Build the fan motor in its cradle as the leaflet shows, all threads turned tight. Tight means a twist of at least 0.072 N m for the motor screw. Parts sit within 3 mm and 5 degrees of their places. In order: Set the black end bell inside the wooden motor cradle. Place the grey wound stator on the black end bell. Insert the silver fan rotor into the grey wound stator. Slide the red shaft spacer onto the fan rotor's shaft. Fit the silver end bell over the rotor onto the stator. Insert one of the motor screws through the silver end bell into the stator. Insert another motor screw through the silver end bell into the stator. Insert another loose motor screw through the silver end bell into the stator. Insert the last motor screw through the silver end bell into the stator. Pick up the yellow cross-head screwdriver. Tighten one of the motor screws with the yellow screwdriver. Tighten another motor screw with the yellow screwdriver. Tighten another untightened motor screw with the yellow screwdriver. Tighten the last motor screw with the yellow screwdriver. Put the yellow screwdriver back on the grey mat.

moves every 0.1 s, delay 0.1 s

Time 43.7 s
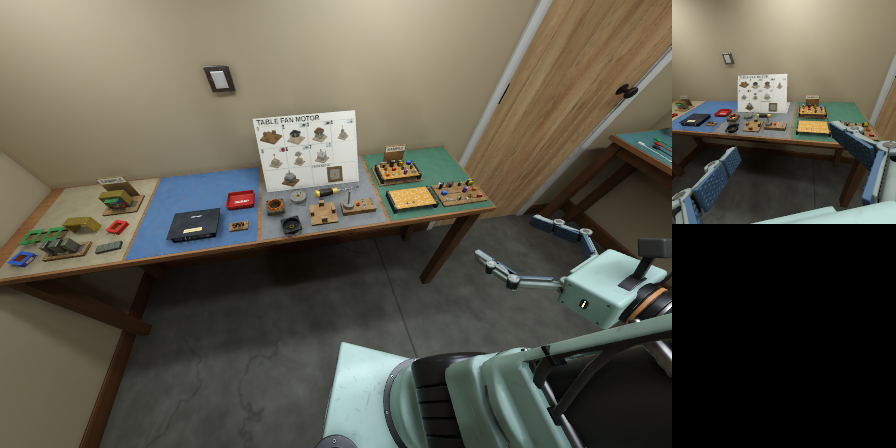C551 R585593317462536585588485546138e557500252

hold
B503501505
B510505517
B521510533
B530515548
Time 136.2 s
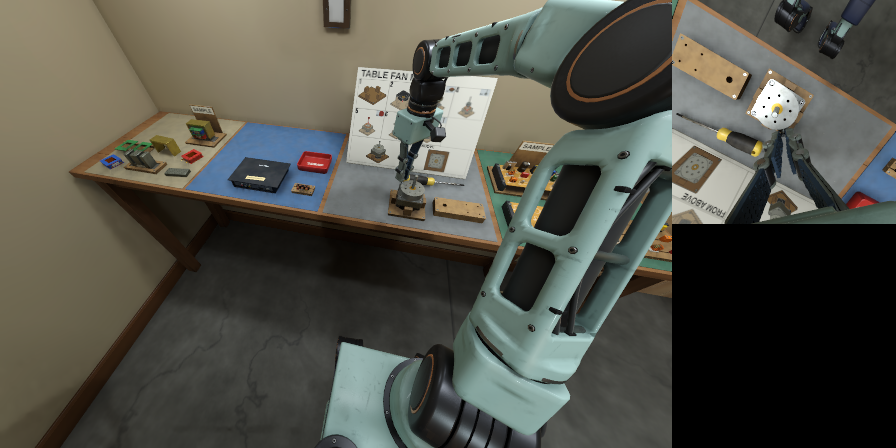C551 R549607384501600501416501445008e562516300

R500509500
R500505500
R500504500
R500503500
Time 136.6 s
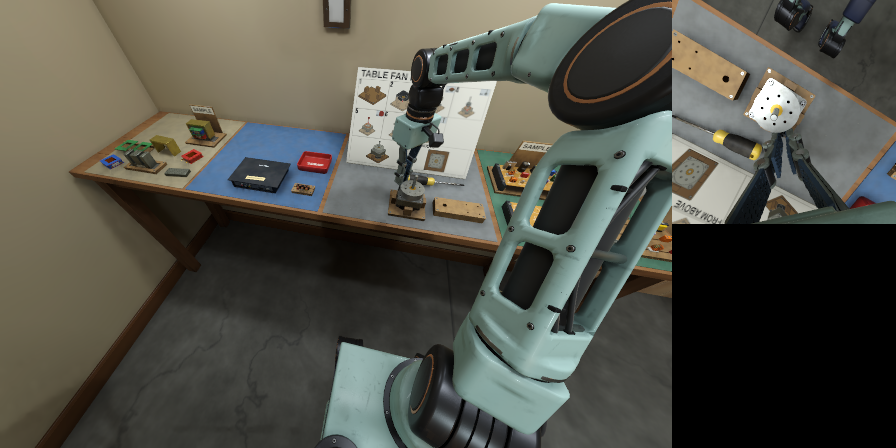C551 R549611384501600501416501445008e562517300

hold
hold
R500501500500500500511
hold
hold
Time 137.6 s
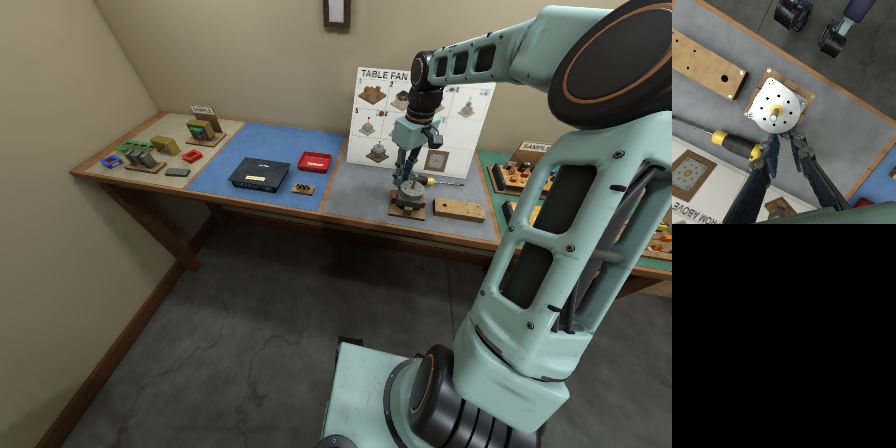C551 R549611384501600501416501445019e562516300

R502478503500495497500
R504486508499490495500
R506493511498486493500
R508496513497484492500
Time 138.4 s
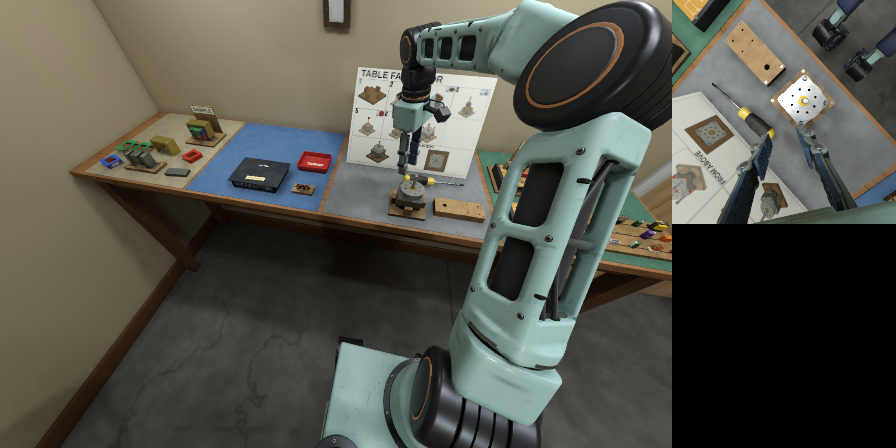C551 R554602392518598499441510420044e558522309

R509504513496484492500
R509506512495484493500
R509507510495485493500
R510509509495485492500
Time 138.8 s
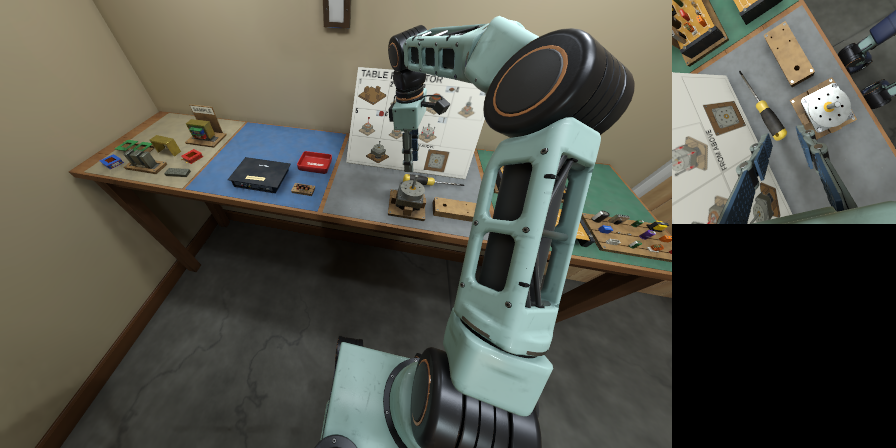C551 R558604398529596497463509408044e556528315

R509510507494484492500
R508512505494485493500
R507511503495489495500
R506509501497493496500
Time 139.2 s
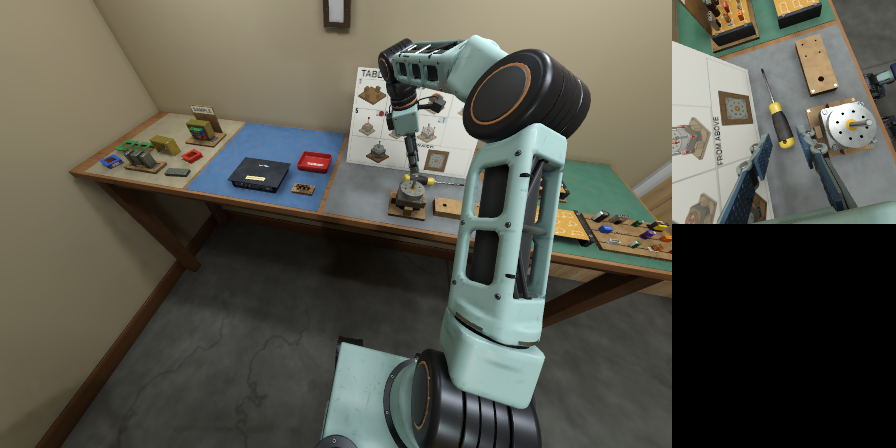C551 R561609401540592497485503401044e554531319

R504508500498496498500
R502506499
R502504499
R502503500
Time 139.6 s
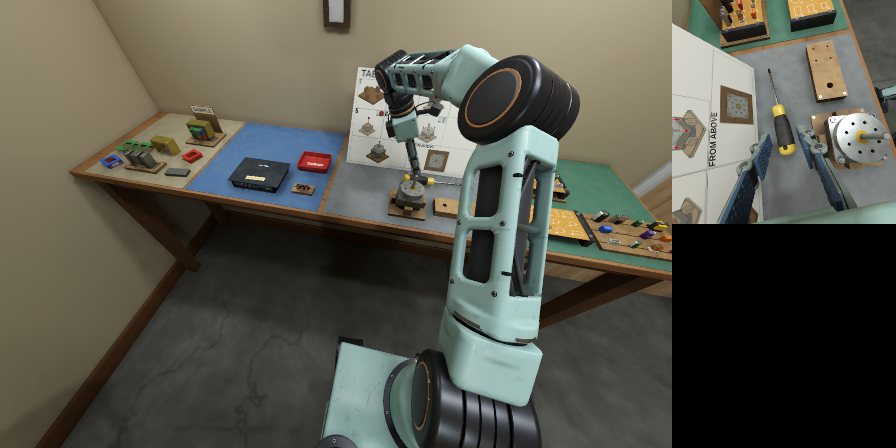C551 R563612401542591496490501400044e554532319

hold
R501501500
hold
hold
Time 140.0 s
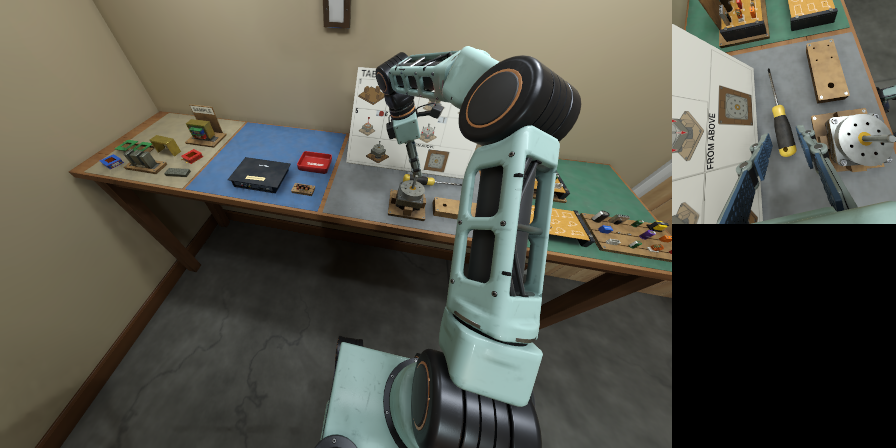C551 R564613401542591496490501401044e554532319

hold
R503507500e505502501
R507515500501500499500e507504502
R509519500
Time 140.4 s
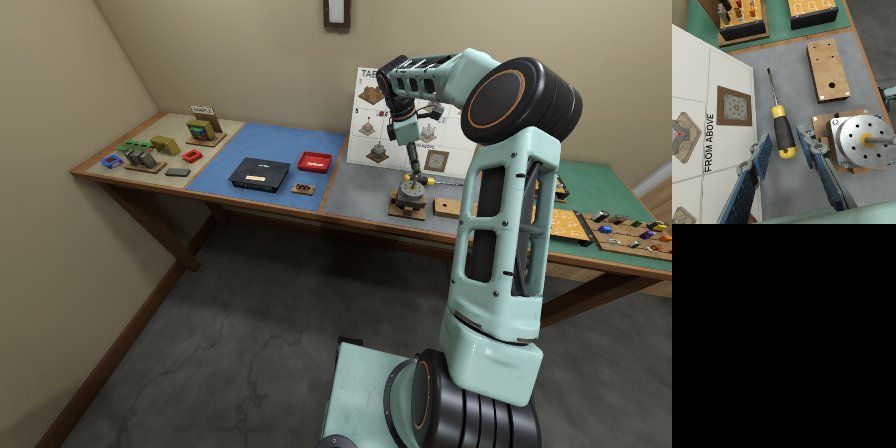C551 R565616401543590497490501401044e556533320

R508518500
R507513500
R504509499
hold
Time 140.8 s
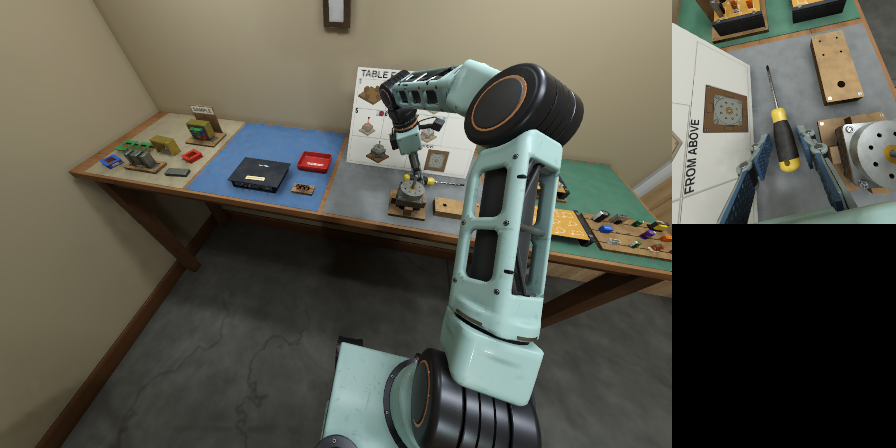C551 R568622400543590497490502401044e558534321

R501501500
hold
R500500500500500500460
R499500500500500500460
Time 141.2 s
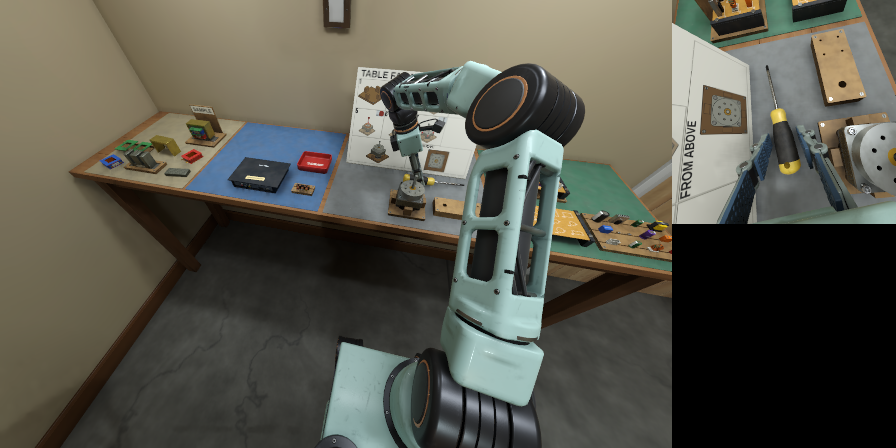C551 R568622400543590497490502401044e558534320

R499500500500500500460
R500500500500500500462
R500500500
hold
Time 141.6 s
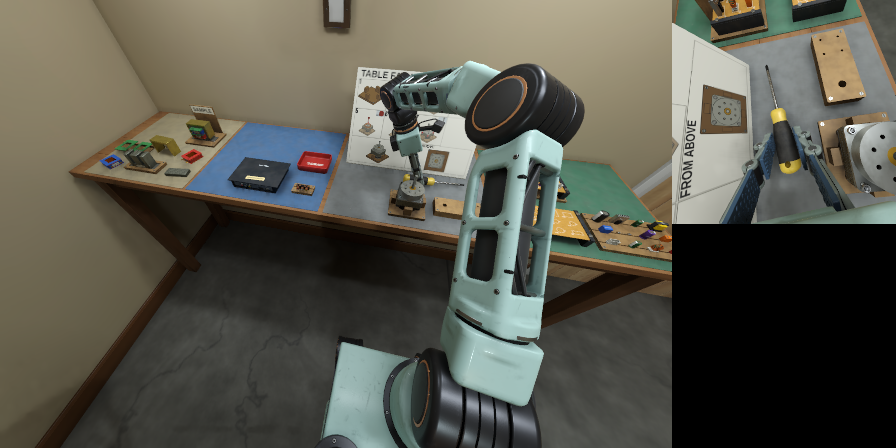C551 R568622400543590497490502401032e558534321

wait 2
R500489500501500503500
R500477499503501506500
R499469495506502511500
R498468492507502515500
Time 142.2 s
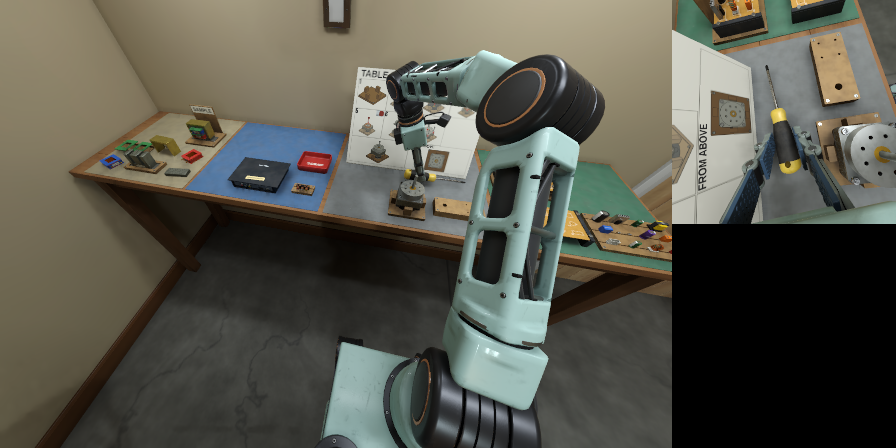C551 R568614400534594501488505401032e561529315

R499467490507502517500
R499468489507502518500
R501470487507503518500
R502472487506503517500
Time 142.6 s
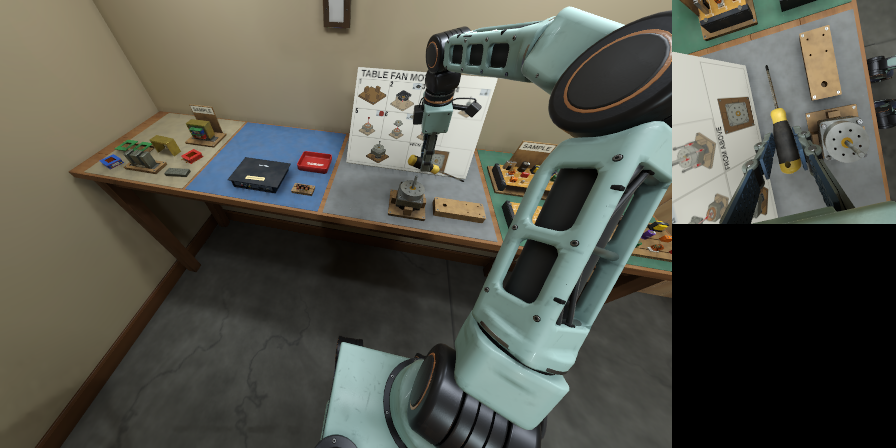C551 R567600395509599511483513402032e569519300

R503474487506502517500
R504475487506502518500
R505476486505503518500e522495472
R507478485504503518500e523499474
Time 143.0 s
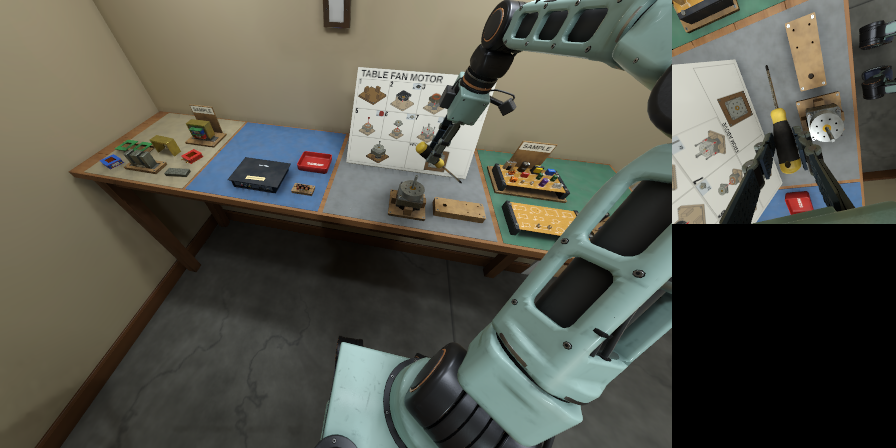C551 R569589389484597520475516404032e578515288

R508481485504502519500e521501475
R509482485505502519500e521502476
R511484484504502518500
R511486484504501518500
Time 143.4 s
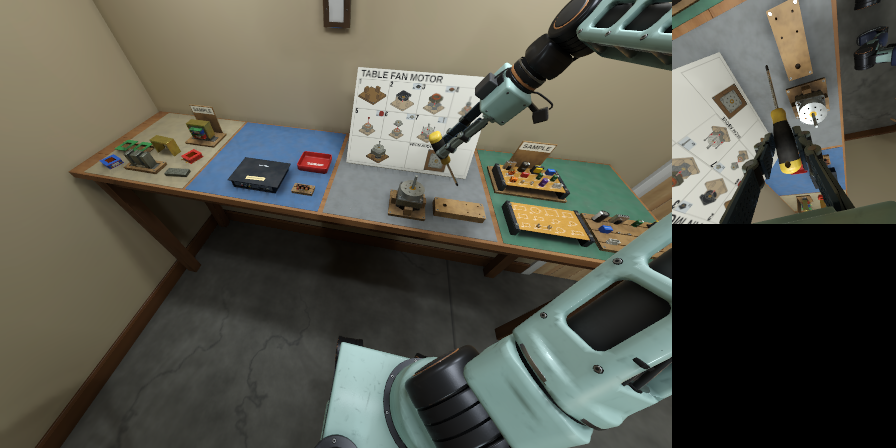C551 R573581382460587527468514406032e586516277

R512488484504501519500
R513489484503501519500
R513492484503501519500
R514495484503501519500
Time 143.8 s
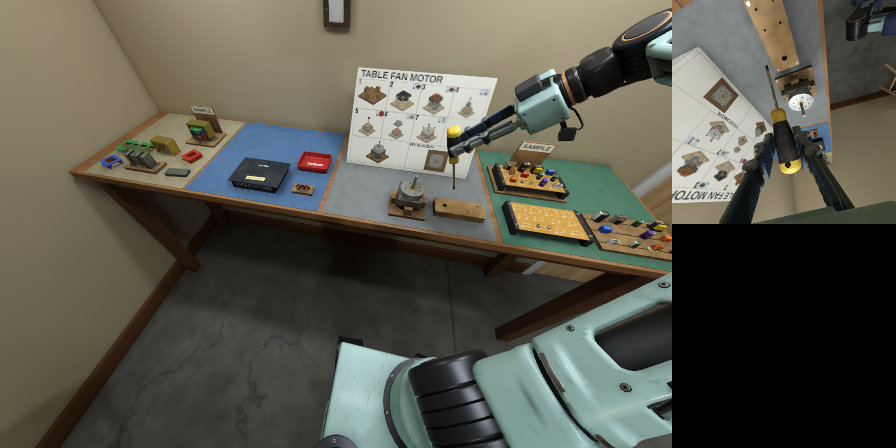C551 R578577375437571532463509408032e597521269

R514498484503501519500
R514502485502501518500
R512506489501500515500
R509509493501499511500
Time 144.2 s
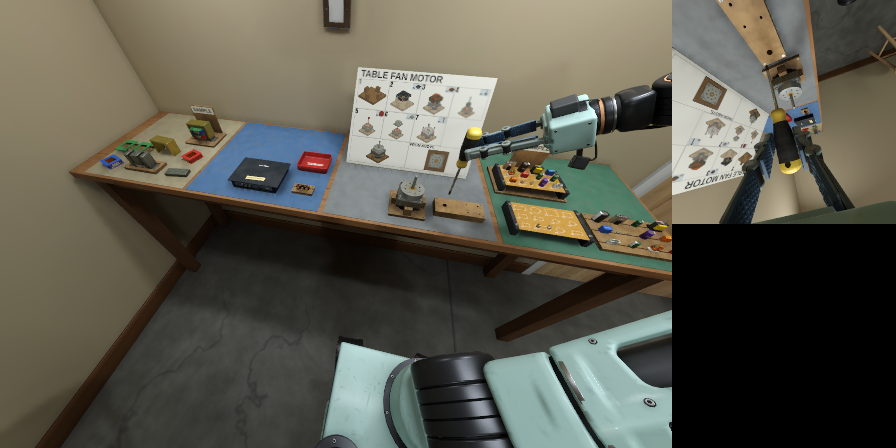C551 R584577369422551535460502408032e608531263

R505509497
R502507499
R500505500
R500504500
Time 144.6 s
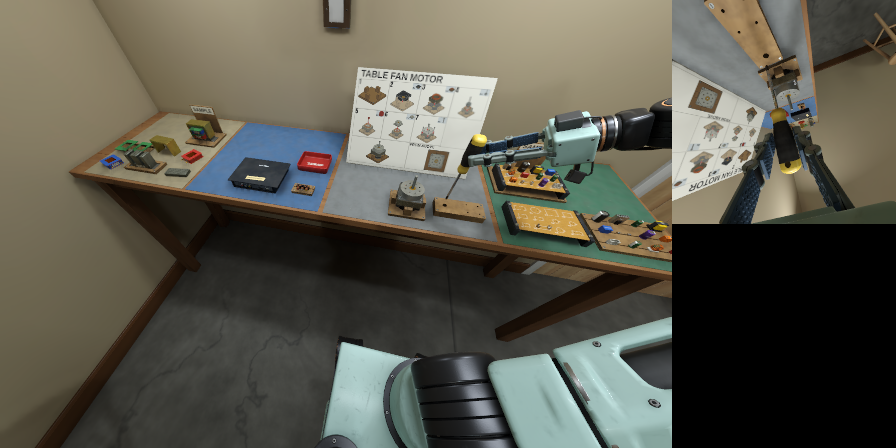C551 R586580368419548535461501408032e611534263

hold
R500501500
hold
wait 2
R499504500499501500500
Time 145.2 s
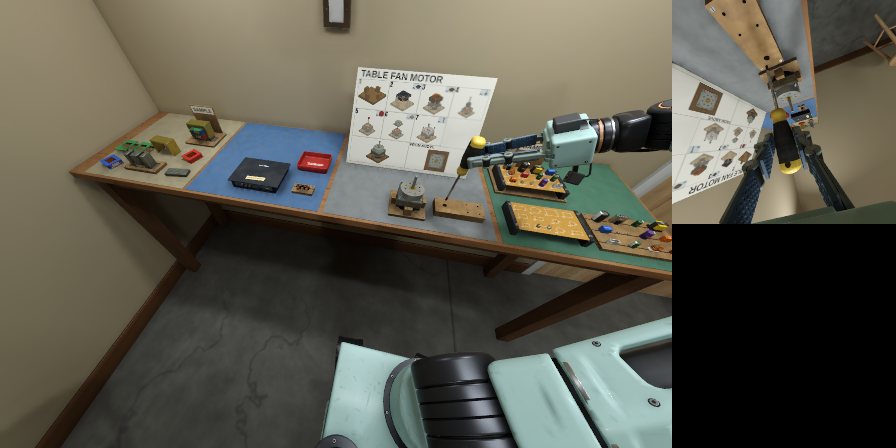C551 R586581368419548535461501408032e611534263

R499507499499502500500
R499509499499502500500
R500510499
R500512500
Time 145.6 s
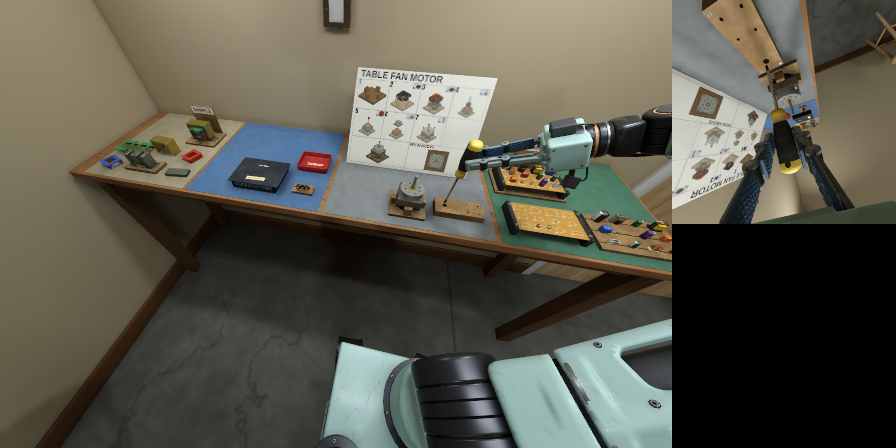C551 R585584368420548536459499409032e611534262

R500512500499501498500
R499507500496501492500
R499500500494500486500
R498497501492499483500
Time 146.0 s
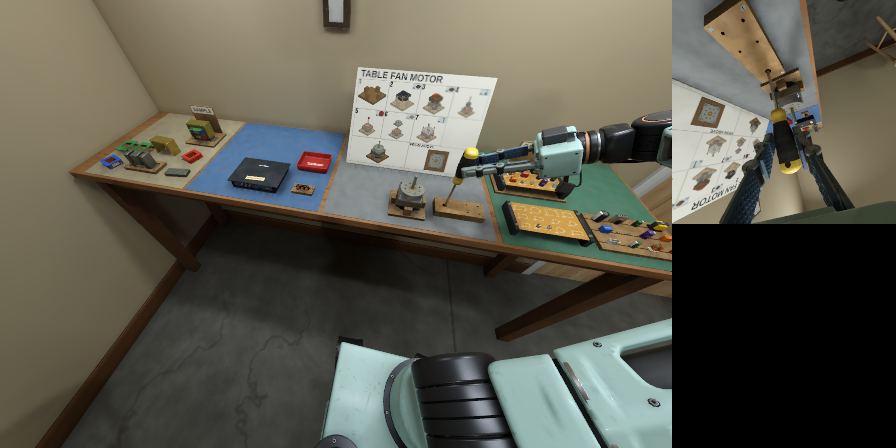C551 R585588368424555535458499409033e608530264

R499496501492500483500
R498496501492500483500
R498497501493500482500
R498498501493500482500
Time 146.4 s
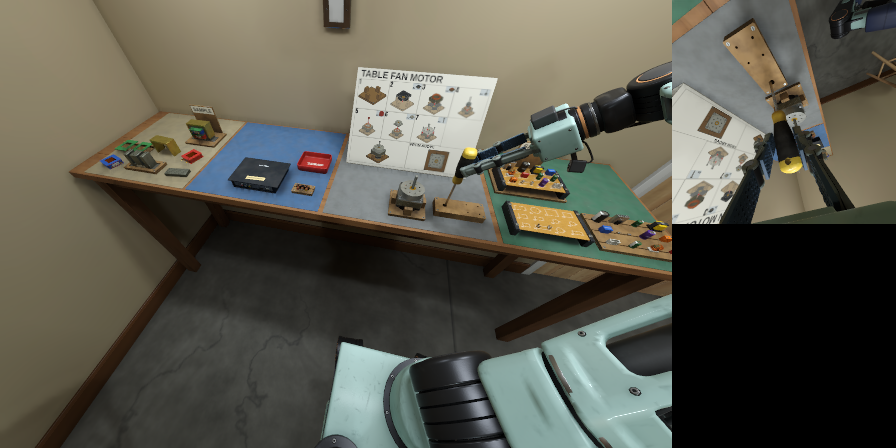C551 R584587368441576526458499409032e596520269

R499498501493500482500
R499498501493500483500
R498498501492500482500
R498498501492500482500
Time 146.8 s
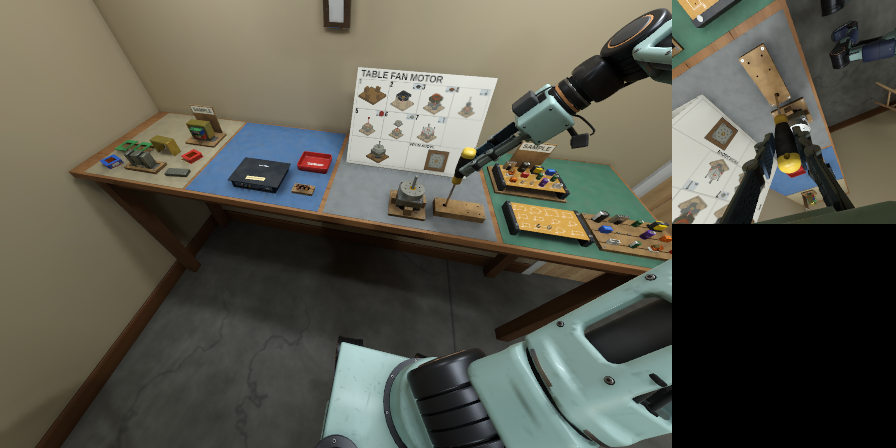C551 R584586369463591517458500409032e585513273

R497498501492500482500
R498499501492500483500
R497499501492500483500
R498499501493500484500
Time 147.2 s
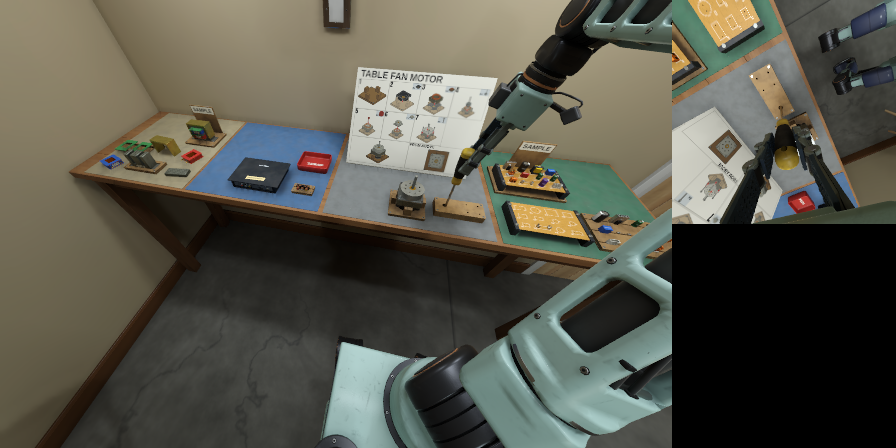C551 R583585369488599506458500409032e576511280

R498499501494500487500
R499499500496500491500
R500500500497500494500
hold
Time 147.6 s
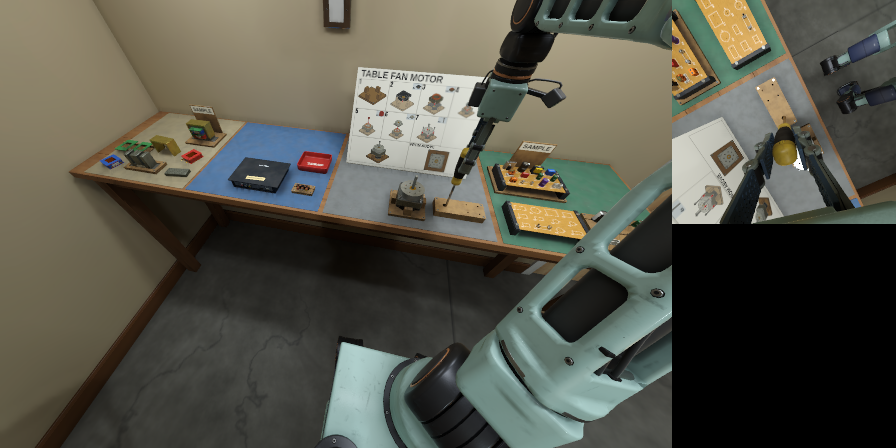C551 R582585370504600499458501409032e572511283

hold
hold
hold
hold
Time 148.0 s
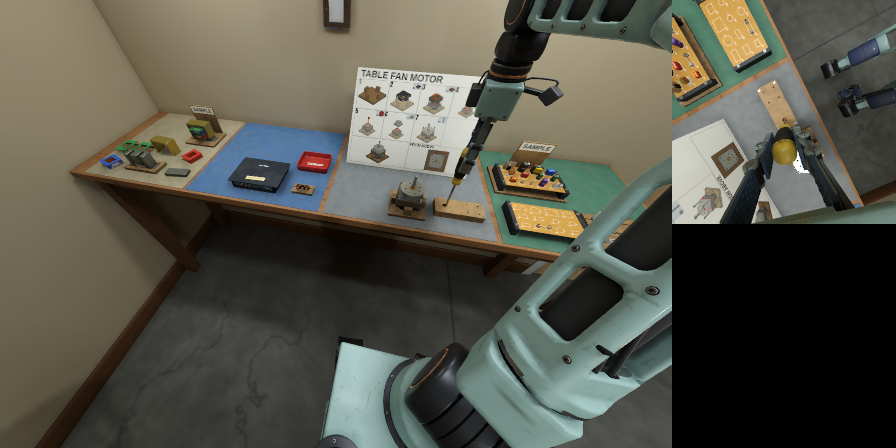C551 R582585370506600498458501409031e571511284

R500500499
hold
R500500499
R500500499499500500500
hold
R500497499499499500500
R500478499499494500500
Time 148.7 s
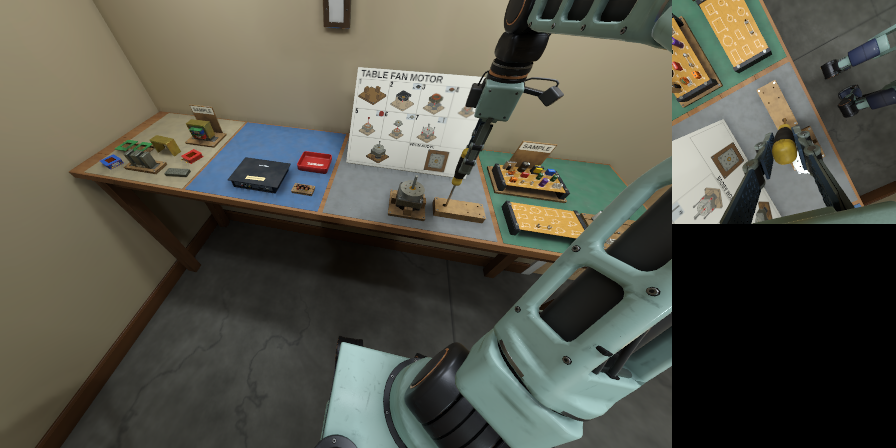C551 R582585370506600498458501409031e571510283

R499458499499489500500
R497452499499486500500
R496460500500485500500
R493477499500484501500e501500499
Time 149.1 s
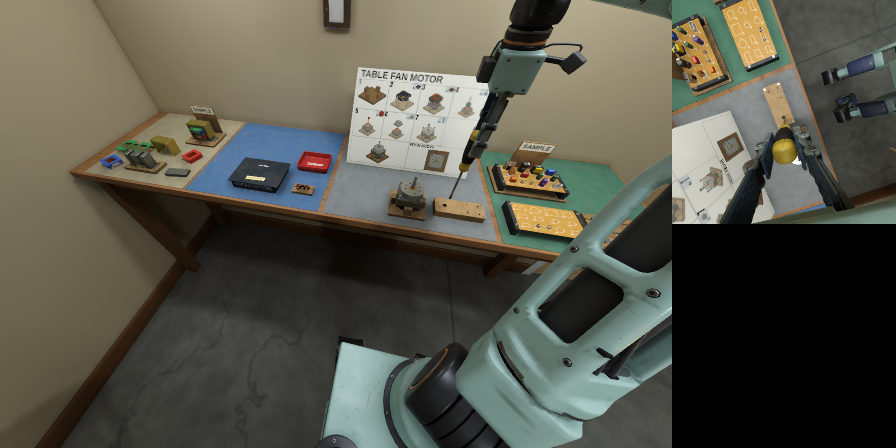C551 R581569369506600498474500404031e570510284

R488491498500482501500e502499496
R487500498499482501500
R487500498500482501500
R487500498500482501500
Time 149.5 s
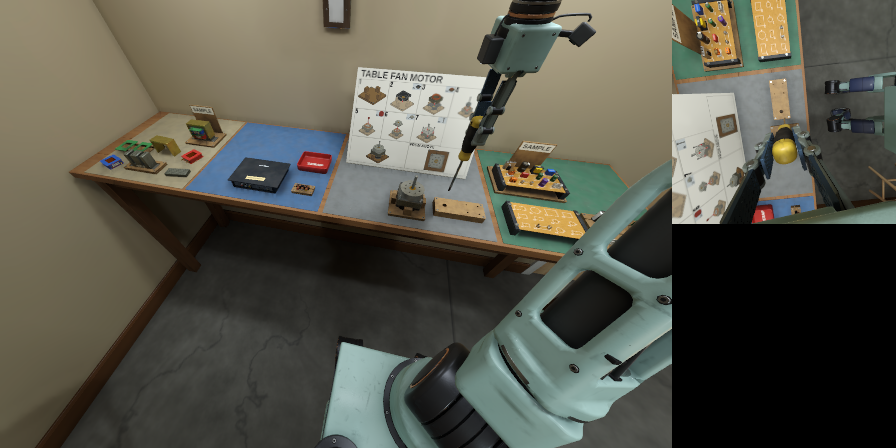C551 R576565368505600499500499400031e570509282

R486500497500482501500
R486500498501482501500
R487499497501482501500
R487499497500481501500
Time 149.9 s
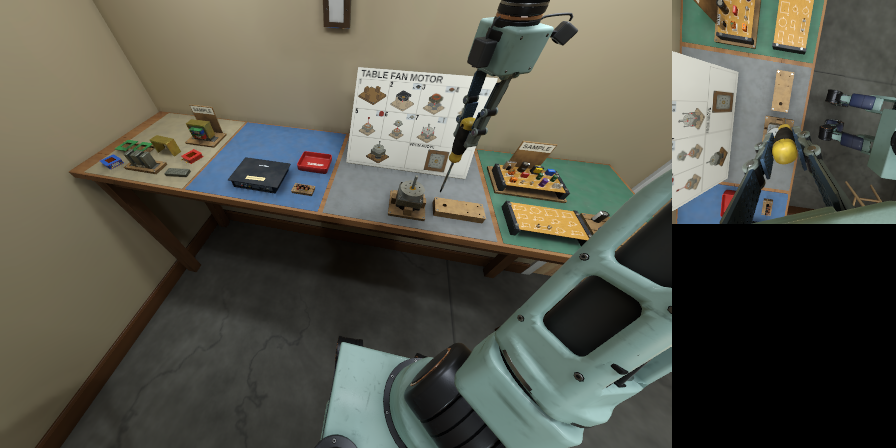C551 R570565367504600501527500404031e569508279

R487500498500481500500
R487500498500482500500
R487500498500482501500
R488500498500482501500
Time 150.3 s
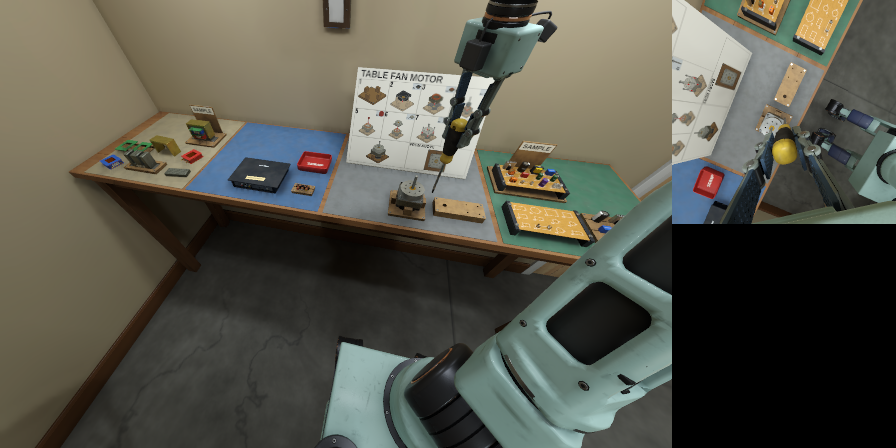C551 R565565366504600502553500415031e568507278

R490502498500483501500
R492505498500489500500
R496508499500496500500
R499507500
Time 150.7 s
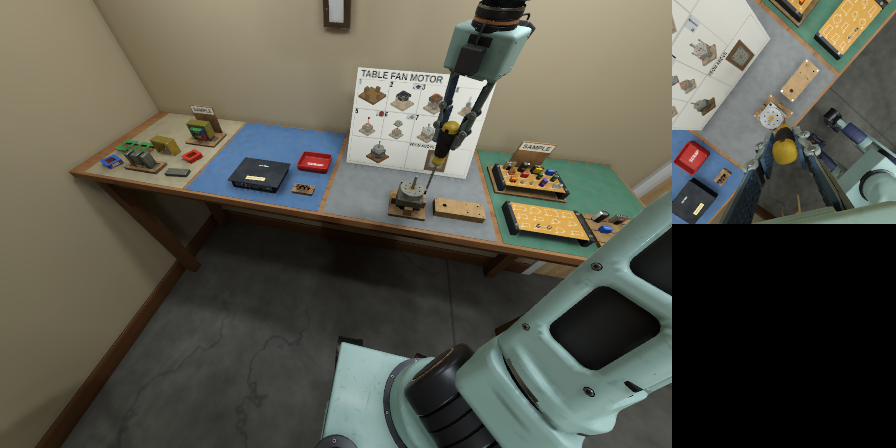C551 R561567365503600503569500427031e568507277

R500506500
R500505500
R500503500
R500502500
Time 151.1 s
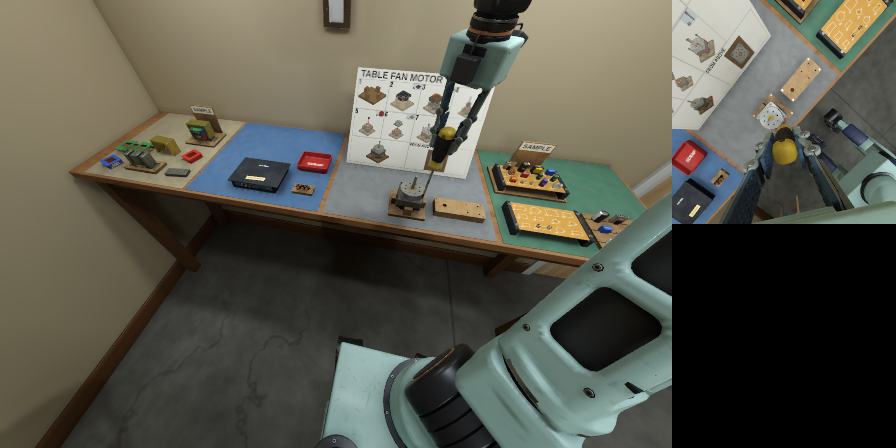C551 R561569365502600503569500427031e568507277

hold
hold
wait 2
R500502500
R500505500500500499500
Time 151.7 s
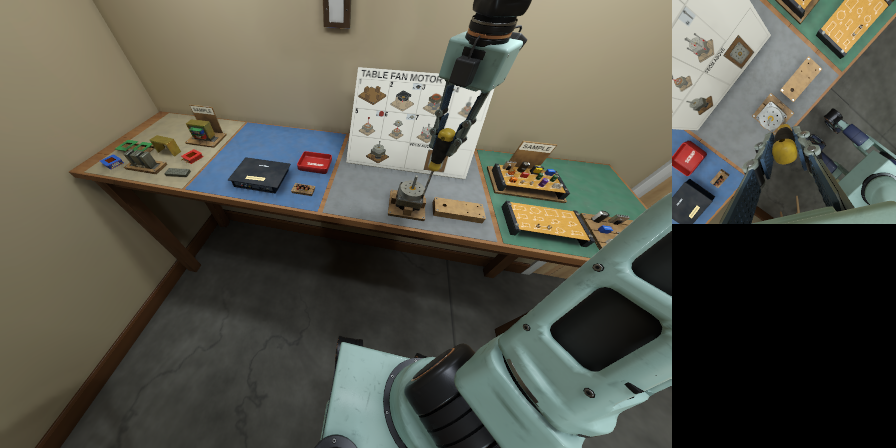C551 R561570365502600503569500427031e568507277

R500505500
R500504500500503500500
R500503499500522500500
R500503500500544500500
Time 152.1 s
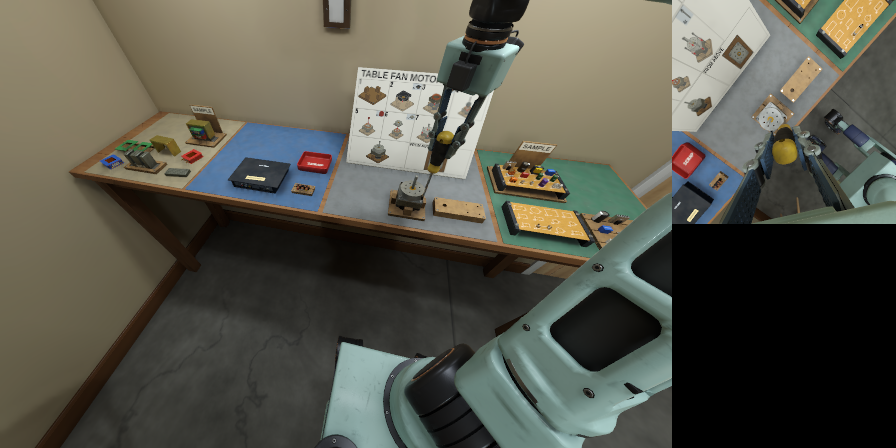C551 R561571366503600503565500424031e567506276

R500502500500554500500e491499504
R500502500500556500500
R500502500500556501500
R499502500500556500500
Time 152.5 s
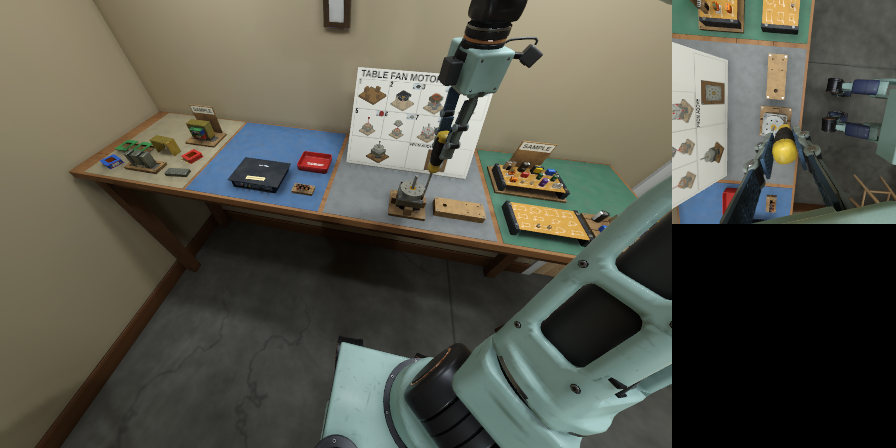C551 R561571365504600501492501400031e563506278

R499502500500555500500
R499502500501555500500
R500502500501556501500
R500502501501556500500
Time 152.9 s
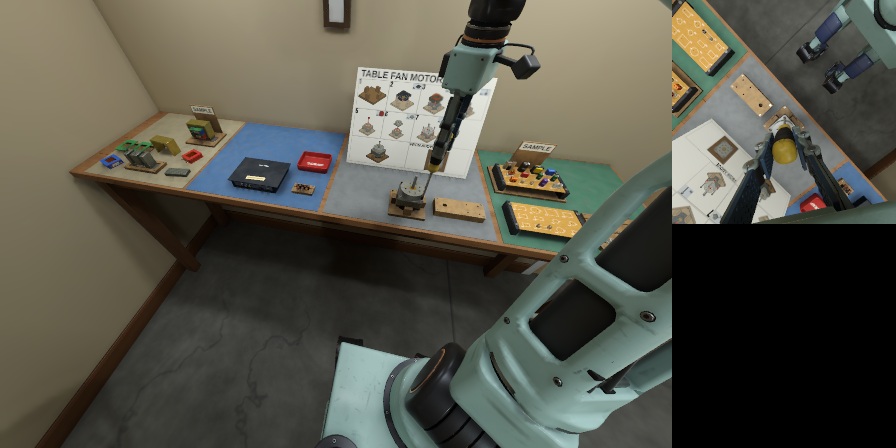C551 R561571365503600499421502439031e559505279

R499502501501555500500
R499502501501555500500
R500502501501556500500e497499499
R500501501501556500500
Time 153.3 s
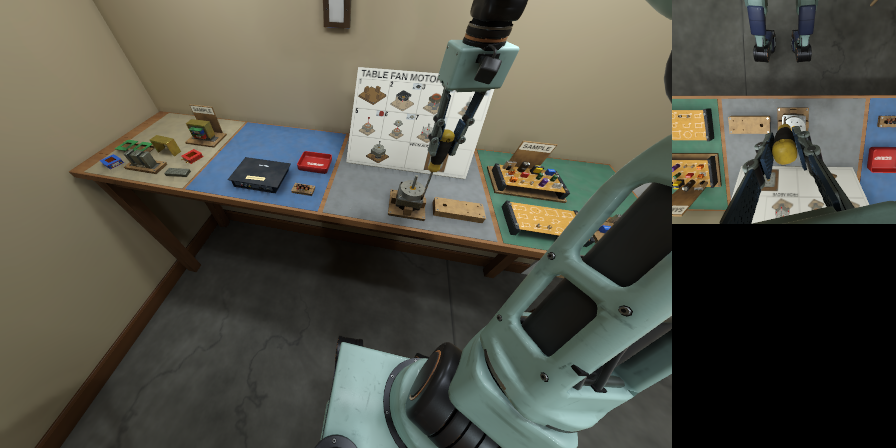C551 R561571365501600498401501516031e557505279

R500501501501556500500
R500502501501555500500
R500501501501555500500
R500501501501555500500
